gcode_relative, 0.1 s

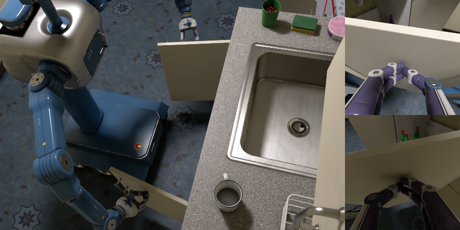R 452 -430 485, 29 70 -65, 92 -40 -2, 0, tips 0 -6 145, 12 3 146, -12 3 146. L 454 379 482, 32 -71 -63, -91 -40 -1, 0, tips 0 6 144, 12 -2 146, -12 -2 146. Camera 835 -702 1890, -23 42 -88, 95 27 -12

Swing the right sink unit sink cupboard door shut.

T1 G91 G1 X0.8 Y15.7 Z0.2 A0.2 B0.1 C-1.0 S0.0
T2 G91 G1 X2.4 Y-16.1 Z-0.1 A-0.1 B-0.2 C1.5 S0.0
